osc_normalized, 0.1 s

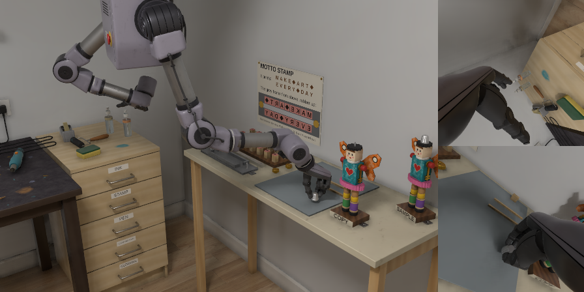R 525 -275 841, 0 0 -100, 98 20 0, 16, tips 15 31 124, 22 61 126, 5 62 125, -11 40 63, -27 38 57. L 23 484 1012, -69 59 -42, -71 -66 24, 96, tips 15 12 123, 26 -105 124, 5 -106 125, -16 -106 122, -40 -102 103. Base. Camera -281 -1641 1643, 30 88 -37, 94 -33 -3

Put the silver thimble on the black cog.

[0.000, -0.013, 0.132, -0.001, -0.002, 0.046, 0.98, 0.000, 0.000, 0.000, 0.000, -0.009, -0.004, 0.000, -0.006, -0.003, 0.000, 0.000, 0.000, 0.000, 0.000, 0.000, 0.000, 0.000, 0.000, 0.000, 0.000, 0.000, -1.00, 0.000, 0.000, 0.000, 0.000, 0.000, 0.000, 0.000, 0.000, 0.000, 0.000, 0.000, 0.000, 0.000, 0.000, 0.000, 0.000, 0.000, 0.000]
